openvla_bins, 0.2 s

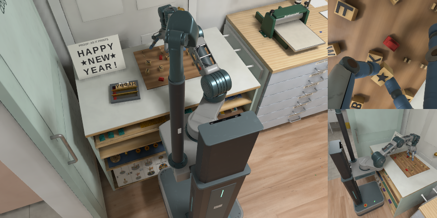R 22 -384 1739, 5 61 79, 11 -79 60, 18, tips 0 -18 157, 106 0 152, 0 19 157, -106 0 152. Base. Camera 1206, -5 -62 -78

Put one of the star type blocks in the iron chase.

102 156 106 125 92 83 6 128 128 128 127 128 129 128 128 128 126 128 127 128 128 128
